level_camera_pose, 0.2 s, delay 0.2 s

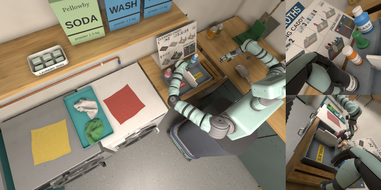R 732 1041 758, 0 100 0, -99 0 -10, 48, tips 12 9 104, 17 69 105, 4 70 106. L 337 1115 739, 1 100 1, 1 1 -100, 34, tips 12 -14 104, 18 -60 105, 4 -60 105. Base. Camera 1234, 4 92 39, 100 -4 0
R683760439500600500401500490048t500500500i500500500m500500500 L584779435501600501501501400034t500500500i500500500m500500500 B500500500

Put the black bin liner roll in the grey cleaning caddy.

Rt500499501 L584780435501600501501501400019t500492499i499505499m500503499
